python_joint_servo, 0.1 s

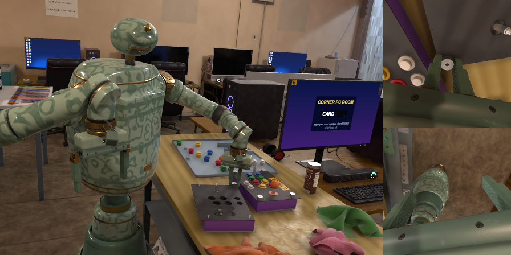R joints -41 77 70 131 157 -146 114, 274 -436 1111, 0 1 -100, -40 -92 -1, 110. L joints 65 36 -73 102 103 -114 -165, 450 163 906, 0 0 -100, -99 -10 0, 19. Torso joints 362. Base. Camera 742 -1028 1463, -37 89 -27, 91 40 7
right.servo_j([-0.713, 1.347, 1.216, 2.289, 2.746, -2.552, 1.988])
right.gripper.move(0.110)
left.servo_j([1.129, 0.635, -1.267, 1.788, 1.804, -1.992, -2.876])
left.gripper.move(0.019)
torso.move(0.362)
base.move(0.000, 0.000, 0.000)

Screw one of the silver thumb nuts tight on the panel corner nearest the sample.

right.servo_j([-0.713, 1.347, 1.215, 2.289, 2.745, -2.552, 1.987])
left.servo_j([1.132, 0.634, -1.269, 1.787, 1.806, -1.991, -2.849])
left.gripper.move(0.034)
